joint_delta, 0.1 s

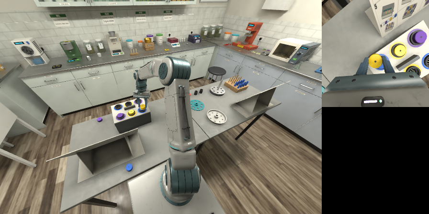R joints 23 39 29 88 -10 70 38, 572 -4 1064, -23 13 -96, 51 86 -1, 40. Torso joints 609. Base. Camera -3 116 1623, 64 -30 -71, -42 -91 0

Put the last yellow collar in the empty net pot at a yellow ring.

R443556491381495555525494 B500500500
